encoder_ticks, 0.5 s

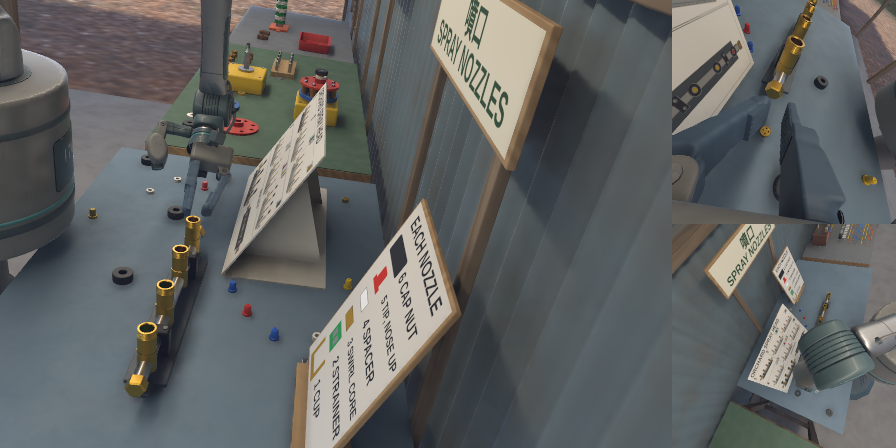R joints -28 72 106 -48 59 -11, 383 13 881, -19 -82 -54, -98 14 13, 19. Torso joints 373. Base. Camera 317 -1025 1460, 29 83 -48, 96 -24 16
1726,2862,3257,1506,2716,1927,19,373,0,0,2048

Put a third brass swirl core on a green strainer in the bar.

1721,2877,3245,1504,2727,1934,19,373,0,0,2048
